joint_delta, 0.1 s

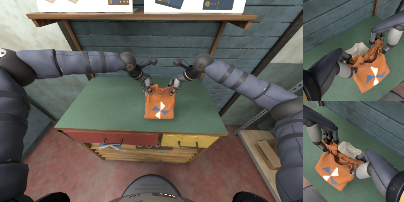R joints 80 44 -73 99 82 -70 49, 556 -110 944, -29 30 -91, 94 23 -23, 4, tips 16 39 124, 20 58 125, 5 57 125, -13 52 121, -28 54 110. L joints 107 27 -109 94 95 -49 64, 559 0 948, -29 -30 -91, -95 22 23, 4, tips 16 -38 124, 22 -58 126, 4 -57 125, -13 -51 121, -28 -53 109. Torso joints 623. Base. Head 0 47. Camera 130 0 1334, 68 0 -73, 0 -100 0

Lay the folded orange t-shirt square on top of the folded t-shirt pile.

R500496500492505497496496t501517494i500489496m500495498r500500500 L497498503492508496492496t502481492i499512496m501505498r500500500 B500500500
